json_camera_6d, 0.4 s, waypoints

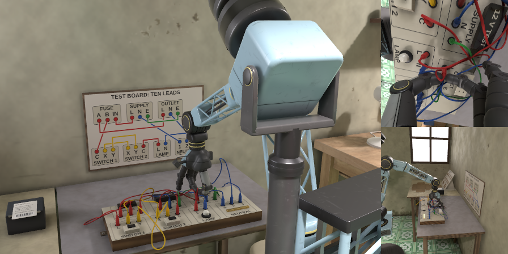R 29 247 1403, 3 97 26, -51 -21 83, 4, tips 0 -16 159, 30 96 176, 0 12 161, -30 95 176. Camera 1519, 0 -96 -27
{"arm": {"position": [0.029, 0.247, 1.403], "rotation": [-0.859, 0.158, -0.487, -0.511, -0.209, 0.834], "gripper": 0.004, "thumb": [0.000, -0.016, 0.159], "index": [0.030, 0.096, 0.176], "middle": [0.000, 0.012, 0.161], "ring": [-0.030, 0.095, 0.176]}}

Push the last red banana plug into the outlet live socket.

{"arm": {"position": [0.029, 0.255, 1.406], "rotation": [-0.859, 0.158, -0.486, -0.511, -0.209, 0.834], "gripper": 0.000, "thumb": [0.000, 0.000, 0.149], "index": [0.030, 0.096, 0.176], "middle": [0.000, -0.013, 0.144], "ring": [-0.030, 0.096, 0.175]}}
